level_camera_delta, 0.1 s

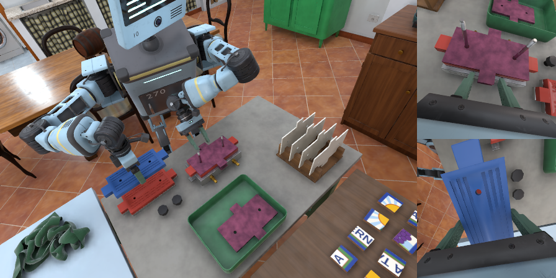R -362 653 474, 0 100 0, 61 -1 -79, 100. L -136 740 654, 39 77 -51, -79 -1 -62, 52. Base. Camera 810, -11 73 67, 99 14 0

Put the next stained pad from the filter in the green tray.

R500499500500500500490 L501501500500500500500 B500500500
